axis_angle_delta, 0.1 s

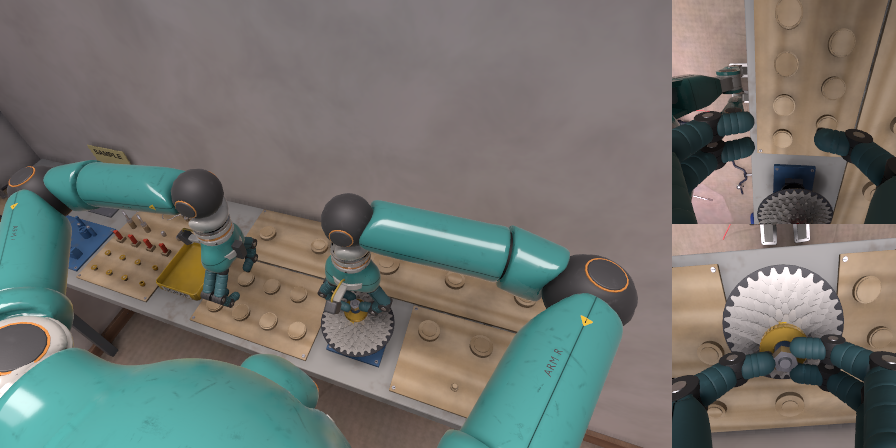R 338 -49 122, 0 2 -100, 3 100 2, 10, tips 0 -15 129, 12 13 130, -12 12 130. L 309 171 140, -1 2 -100, 100 -1 -1, 45, tips 0 32 130, 12 -30 131, -12 -31 131. Base. Camera 13 -206 749, 59 31 -74, 36 -93 -10

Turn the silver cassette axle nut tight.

right rotation: 0.00 0.02 -1.00 27.6; gripper: 0.0; thumb: 0.0 0.2 -0.1; index: 0.0 -0.2 -0.1; middle: 0.0 -0.3 -0.1
left position: 0.0 0.0 0.0; gripper: 4.6; thumb: 0.0 0.1 0.0; index: 0.0 -0.1 0.0; middle: 0.0 0.0 0.0
base: 0.0 0.0 0.0
